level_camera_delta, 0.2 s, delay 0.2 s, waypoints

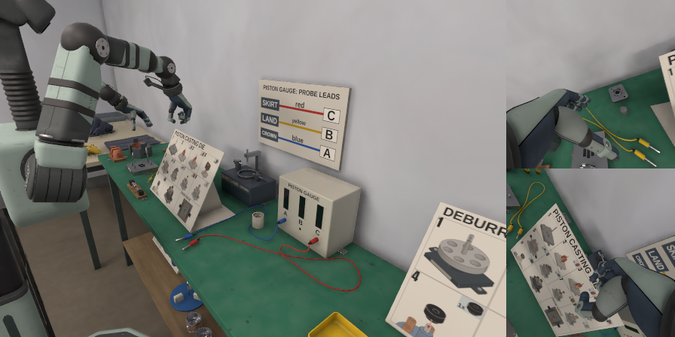R -273 229 988, -21 96 -18, 59 27 76, 13, tips 14 22 91, 14 57 91, 6 37 62, -9 34 55. L -521 307 1283, 31 94 -16, -46 0 -89, 81, tips 13 10 103, 18 -89 104, 3 -89 105, -11 -90 102. Base. Camera 570, 0 38 93, 100 0 0

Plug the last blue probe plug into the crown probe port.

R501500499500500500501t500499500i500500500m500500500r500500499 L500499499501501500500 B510532490
